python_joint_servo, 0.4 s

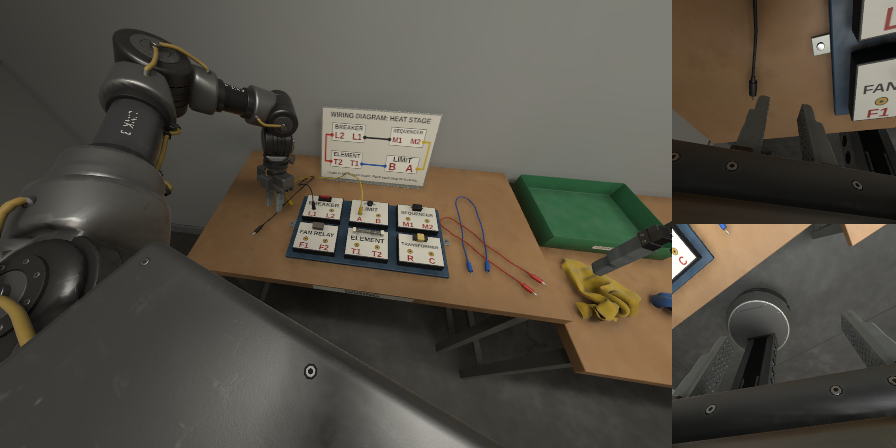R joints -41 139 57 122 -73 31 165, 435 -303 340, 0 0 -100, 0 -100 0, 110. L joints 104 45 -132 91 -74 21 -57, 452 439 104, -33 4 -94, -14 -99 1, 30. Torso joints 804. Base. Head 28 53. Camera 116 35 642, 54 29 -79, 47 -88 0
right.servo_j([-0.707, 2.421, 0.988, 2.130, -1.273, 0.543, 2.874])
right.gripper.move(0.110)
left.servo_j([1.823, 0.780, -2.305, 1.587, -1.295, 0.366, -1.003])
left.gripper.move(0.030)
torso.move(0.804)
base.move(0.000, 0.000, 0.000)
head.move(0.489, 0.918)

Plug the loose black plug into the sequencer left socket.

right.servo_j([-0.701, 2.421, 0.989, 2.128, -1.277, 0.551, 2.872])
left.servo_j([1.663, 0.634, -2.469, 1.222, -1.376, 0.601, -1.253])
torso.move(0.801)
head.move(0.487, 0.918)
